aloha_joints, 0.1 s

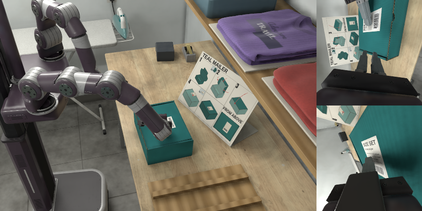R joints 20 77 -4 70 -122 -71 129, 557 -180 120, 9 82 -57, -7 -56 -82, 0. L joints -49 12 61 86 57 -39 69, 448 -78 185, 78 -10 -61, -61 6 -79, 16. Torso joints 851. Base. Camera 411 -1274 1186, 9 75 -66, 99 -12 0
[-0.854, 0.205, 1.069, 1.504, 0.998, -0.672, 1.205, 0.17, 0.349, 1.351, -0.077, 1.220, -2.127, -1.231, 2.246, 0.00, 0.851, 0.000, 0.000, 0.000]

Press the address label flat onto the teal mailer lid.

[-0.860, 0.216, 1.059, 1.503, 1.021, -0.680, 1.190, 0.17, 0.350, 1.343, -0.075, 1.229, -2.130, -1.230, 2.243, 0.00, 0.851, 0.000, 0.000, 0.000]
